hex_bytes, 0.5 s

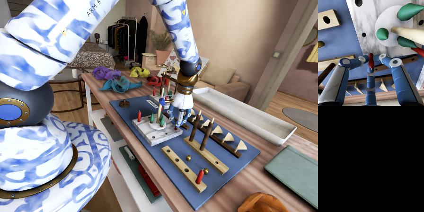R 129 342 512, 2 100 3, 10 -3 99, 12, tips 0 -13 146, 13 7 146, -13 7 146. Base. Camera 408, 7 47 88, 99 -14 0

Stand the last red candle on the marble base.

8008017F5800800800D058007A780084182C7FF7C082C7FF800800800
